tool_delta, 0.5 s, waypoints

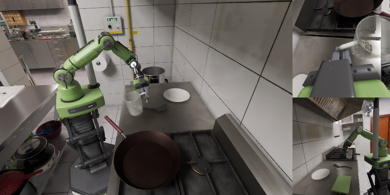R -20 491 775, 30 67 -68, -94 8 -34, 11. Camera 672, -2 54 84, 100 4 0

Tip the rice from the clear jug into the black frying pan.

R521500483506498501489
